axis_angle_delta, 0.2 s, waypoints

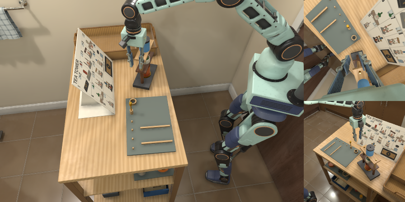R 627 125 250, 0 0 -100, 100 6 0, 34. Base. Camera 308 851 969, 19 -58 -79, -95 -31 0

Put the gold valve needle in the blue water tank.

position: -0.6 8.2 -5.0; rotation: -0.07 -0.12 -0.99 0.4
base: 0.0 0.0 0.0
